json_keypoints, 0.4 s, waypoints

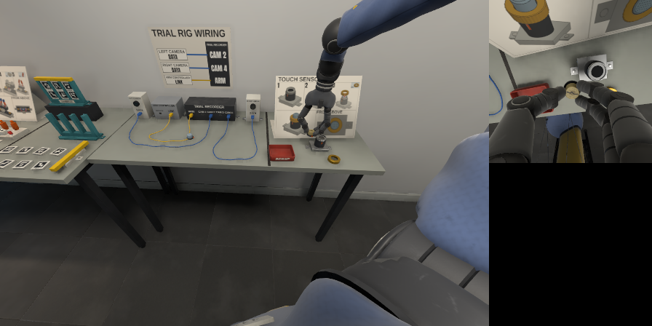R 629 -605 115, 1 0 -100, -66 -75 -1, 17, tips 0 -20 176, 15 20 178, -15 20 178. Base. Camera 129 -43 548, 67 -31 -68, -43 -90 0
{"arm": {"points": [628.1, -605.3, 235.3, 641.5, -591.3, 115.4, 617.2, -619.0, 115.2], "thumb": [0.0, -19.6, 176.5], "index": [15.2, 20.0, 177.8], "middle": [-15.2, 19.6, 178.2]}, "base": [0.0, 0.0, 0.000]}

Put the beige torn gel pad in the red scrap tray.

{"arm": {"points": [646.7, -485.5, 222.1, 653.9, -475.3, 102.3, 642.5, -493.9, 102.0], "thumb": [0.0, -11.6, 173.5], "index": [15.2, 14.1, 175.8], "middle": [-15.2, 12.7, 176.2]}}
